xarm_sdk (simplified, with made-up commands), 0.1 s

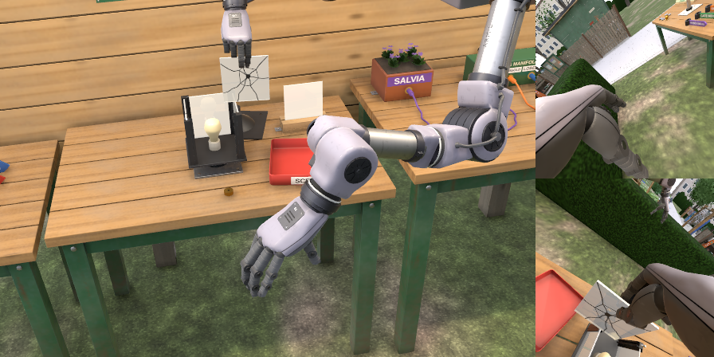R 389 -344 369, -2 -13 -99, 26 96 -13, 0, tips 15 39 124, 21 53 126, 5 52 126, -12 43 56, -28 40 51. L 593 425 346, 0 0 -100, -100 0 0, 96, tips 15 12 123, 26 -105 124, 5 -106 125, -16 -106 122, -40 -102 103. Base. Camera 846 1102 1026, -27 -78 -57, -93 36 -4
right.set_servo_cartesian([389.2, -344.4, 368.9, -172.7, 0.8, 164.9])
right.set_gripper_position(0)
right.move_thumb(14.6, 39.5, 124.2)
right.move_index(20.9, 52.9, 125.5)
right.move_middle(5.0, 52.3, 125.6)
right.move_ring(-11.7, 42.5, 55.8)
right.move_little(-27.8, 40.3, 50.6)
left.set_servo_cartesian([592.7, 424.7, 345.8, 180.0, -0.1, -90.0])
left.set_gripper_position(850)
left.move_thumb(15.0, 12.0, 123.1)
left.move_index(25.9, -105.4, 124.4)
left.move_middle(5.0, -106.2, 125.3)
left.move_ring(-16.1, -106.3, 121.7)
left.move_little(-39.7, -102.0, 103.2)
base.move(0.0, 0.0, 0.0)

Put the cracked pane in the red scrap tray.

right.set_servo_cartesian([338.3, -337.2, 352.0, -170.3, 0.2, 163.4])
right.move_thumb(18.0, 64.0, 113.4)
right.move_index(20.0, 39.3, 119.8)
right.move_middle(5.0, 40.5, 118.8)
right.move_ring(-11.5, 41.8, 56.5)
right.move_little(-27.4, 39.5, 51.1)
left.set_servo_cartesian([592.4, 424.5, 345.6, 180.0, 0.0, -90.0])
